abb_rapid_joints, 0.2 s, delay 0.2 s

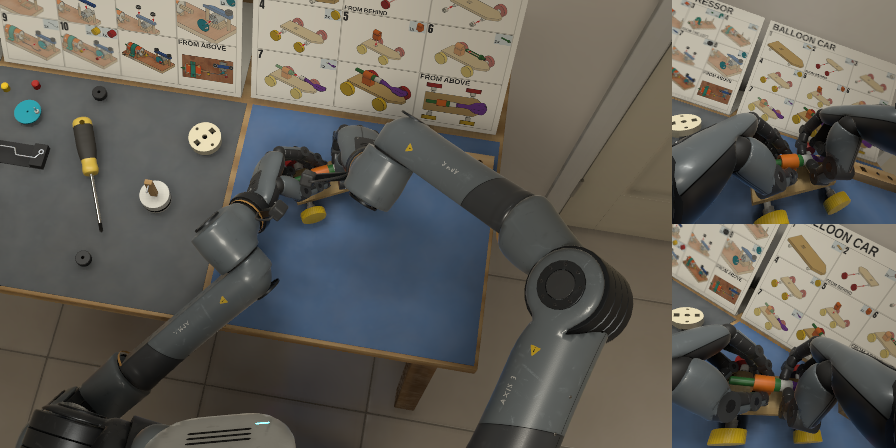R joints 105 39 -111 83 -94 32 -110, 603 47 52, -7 21 -98, 99 17 -3, 0, tips 13 36 106, 25 57 109, 6 45 64, -14 43 56. L joints 4 22 -29 118 -3 -52 93, 586 77 53, 42 -69 -59, -86 -51 -2, 13, tips 18 -30 123, 25 -60 125, 6 -60 123, -14 -43 56. Torso joints 589. Camera 51 -93 1289, 35 9 -93, 26 -97 0
T_ROB_R: MoveAbsJ [104.6,39.3,-111.4,83.4,-94.3,32.0,-110.5], vmax, fine, tool0;
T_ROB_R: g_MoveTo 0.0;
T_ROB_R: Set_thumb [12.6,36.2,106.2];
T_ROB_R: Set_index [24.8,56.6,109.3];
T_ROB_R: Set_middle [5.6,44.6,63.5];
T_ROB_R: Set_ring [-13.5,42.6,56.4];
T_ROB_L: MoveAbsJ [4.2,22.1,-29.2,118.4,-3.3,-51.7,93.3], vmax, fine, tool0;
T_ROB_L: g_MoveTo 13.2;
T_ROB_L: Set_thumb [18.0,-30.0,123.0];
T_ROB_L: Set_index [24.6,-59.6,124.6];
T_ROB_L: Set_middle [5.6,-59.9,123.3];
T_ROB_L: Set_ring [-13.6,-43.0,56.3];
Set_torso [589.1];

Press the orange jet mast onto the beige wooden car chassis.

T_ROB_R: MoveAbsJ [104.6,39.1,-111.3,83.6,-94.1,31.9,-110.5], vmax, fine, tool0;
T_ROB_R: Set_thumb [23.6,56.2,94.2];
T_ROB_R: Set_index [23.8,34.6,91.3];
T_ROB_R: Set_middle [5.6,44.1,63.9];
T_ROB_R: Set_ring [-13.4,42.5,56.4];
T_ROB_L: MoveAbsJ [4.7,21.5,-29.6,117.8,-3.5,-51.4,93.5], vmax, fine, tool0;
T_ROB_L: g_MoveTo 0.4;
T_ROB_L: Set_thumb [23.2,-61.1,110.0];
T_ROB_L: Set_index [23.6,-43.1,117.9];
T_ROB_L: Set_middle [5.6,-46.3,117.4];
T_ROB_L: Set_ring [-13.5,-43.1,56.3];
